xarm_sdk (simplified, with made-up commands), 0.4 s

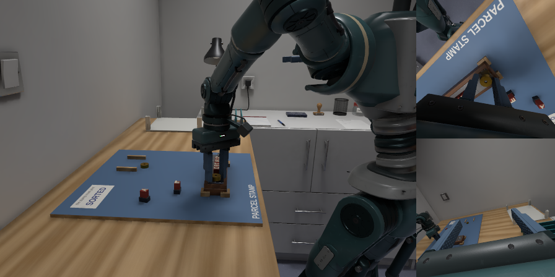R 400 -2 318, 49 87 -7, 87 -49 -4, 110. L 155 455 57, 0 0 -100, -5 100 0, 32. Base. Camera -451 830 363, 83 -48 -29, -50 -87 1
right.set_servo_cartesian([399.5, -2.5, 317.7, -149.2, -85.3, 29.6])
right.set_gripper_position(850)
left.set_servo_cartesian([155.0, 454.7, 56.5, 180.0, 0.2, -177.0])
left.set_gripper_position(245)
base.move(0.0, 0.0, 0.0)

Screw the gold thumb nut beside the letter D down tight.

left.set_servo_cartesian([154.3, 454.9, 56.5, 180.0, 0.2, -165.2])
left.set_gripper_position(298)
base.move(0.0, -0.1, 0.0)
